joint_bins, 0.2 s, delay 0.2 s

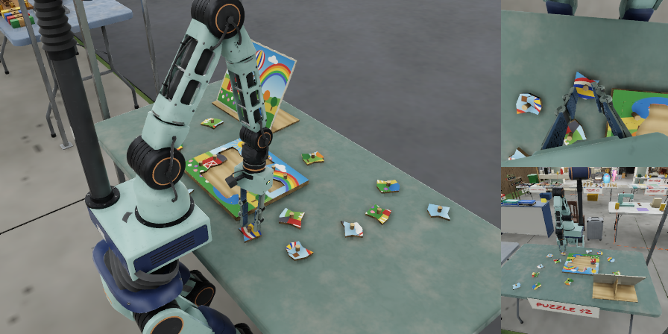R joints 0 28 -3 144 -5 16 -17, 276 -22 48, -14 -4 -99, -34 94 1, 34. Torso joints 329. Base. Camera -312 -888 1019, 46 66 -59, 81 -59 -3

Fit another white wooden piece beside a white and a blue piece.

128 128 128 128 128 128 128 63 128 128 128 128
